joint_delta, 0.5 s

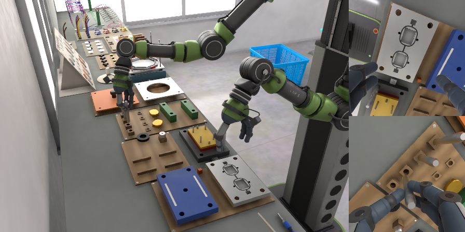R joints 10 38 61 30 -81 120, 712 -285 115, -6 -7 -100, -64 -76 9, 3, tips 0 -11 145, 12 9 147, -12 8 146. L joints -13 -2 127 -18 -88 -157, 467 164 166, 0 0 -100, 97 26 0, 87, tips 0 53 145, 12 -51 147, -12 -51 147. Torso joints 686. Base. Camera 884 830 737, -28 -81 -52, -94 34 -3

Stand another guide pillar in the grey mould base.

R415382722465446623497t500507497i500493497m500495498 L500500500500500500501t500500500i500500500m500499500 B500500500
